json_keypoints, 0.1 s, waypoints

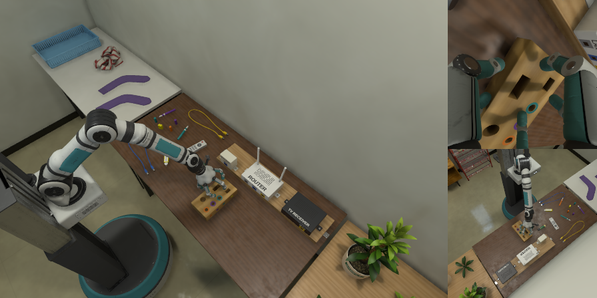R 597 -343 831, 26 -33 -91, -33 -91 24, 90, tips 0 -53 147, 50 -17 147, 31 43 147, -31 42 147, -52 -24 146. Base. Camera 195 -903 2049, 39 46 -80, 72 -70 -5
{"arm": {"points": [565.9, -303.0, 940.4, 614.6, -292.6, 818.2, 578.6, -392.8, 844.5], "thumb": [0.0, -52.9, 146.6], "index": [50.0, -16.5, 146.8], "middle": [31.3, 42.6, 146.8], "ring": [-31.4, 42.3, 147.0], "little": [-52.3, -24.2, 146.1]}, "base": [0.0, 0.0, 0.000]}

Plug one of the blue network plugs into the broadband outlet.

{"arm": {"points": [566.1, -299.8, 948.3, 613.8, -289.5, 825.6, 579.4, -390.3, 853.1], "thumb": [0.0, -51.9, 146.1], "index": [50.4, -16.9, 147.0], "middle": [31.6, 42.6, 147.0], "ring": [-31.6, 42.6, 147.0], "little": [-48.4, -11.9, 146.1]}, "base": [0.0, -0.1, 0.000]}
